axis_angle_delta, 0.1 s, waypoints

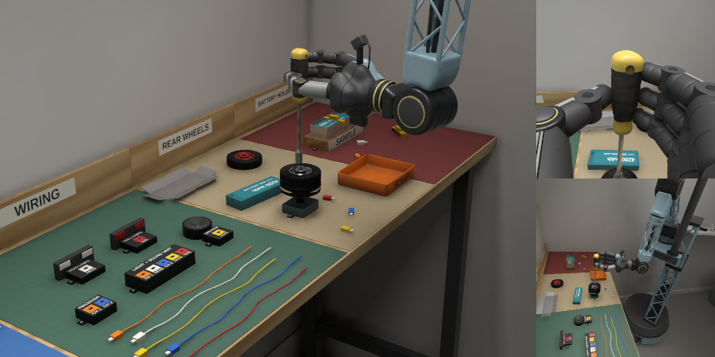R 280 646 286, 78 63 1, 63 -78 1, 26, tips 0 -26 175, 30 22 177, 0 23 178, -30 19 177. Base. Camera -1208 876 712, 92 -10 -39, -11 -99 -2

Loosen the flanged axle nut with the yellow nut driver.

position: -0.1 -0.2 -0.6; rotation: -0.96 -0.28 -0.02 0.7; gripper: 1.1; thumb: 0.0 2.5 -1.1; index: 0.0 -1.3 -0.4; middle: 0.0 -1.4 -0.5; ring: 0.0 -1.4 -0.5
base: 0.0 0.0 0.0
